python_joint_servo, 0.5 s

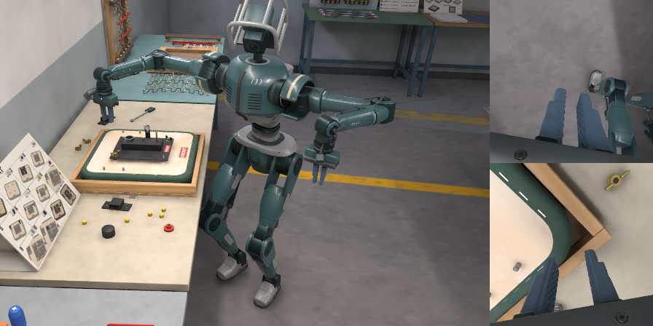R joints 122 95 -123 88 -93 89 -11, 340 -592 121, -1 0 -100, 8 -100 0, 31. L joints 70 102 -64 120 97 -93 26, 295 453 186, -1 -1 -100, 11 -99 1, 14. Torso joints 398. Base. Camera 1573 1012 1030, -72 -49 -50, -58 81 4
right.servo_j([2.133, 1.663, -2.152, 1.538, -1.620, 1.556, -0.189])
right.gripper.move(0.031)
left.servo_j([1.217, 1.786, -1.124, 2.103, 1.700, -1.623, 0.448])
left.gripper.move(0.014)
torso.move(0.398)
base.move(0.000, 0.000, 0.000)

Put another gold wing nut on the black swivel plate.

right.servo_j([2.133, 1.665, -2.152, 1.538, -1.620, 1.555, -0.190])
left.servo_j([1.217, 1.784, -1.124, 2.102, 1.700, -1.624, 0.449])
base.move(0.000, -0.006, 0.064)
